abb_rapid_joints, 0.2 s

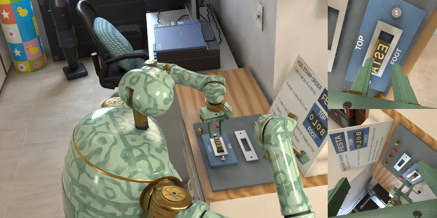R joints 90 49 -31 127 -129 110 -81, 504 -162 322, 53 53 -66, -68 -21 -71, 110. L joints 106 54 -87 118 -126 112 -68, 483 229 95, 0 0 -100, -99 10 0, 30. Torso joints 177. Camera -98 -987 1096, 25 80 -54, 93 -36 -10
T_ROB_R: MoveAbsJ [89.9,49.4,-30.8,127.2,-128.8,109.6,-80.5], vmax, fine, tool0;
T_ROB_R: g_MoveTo 110.0;
T_ROB_L: MoveAbsJ [105.8,53.7,-87.3,117.7,-126.2,112.4,-68.5], vmax, fine, tool0;
T_ROB_L: g_MoveTo 30.0;
Set_torso [177.2];

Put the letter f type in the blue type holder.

T_ROB_L: MoveAbsJ [105.7,61.4,-85.4,118.1,-126.5,114.7,-58.5], vmax, fine, tool0;
T_ROB_L: g_MoveTo 33.0;
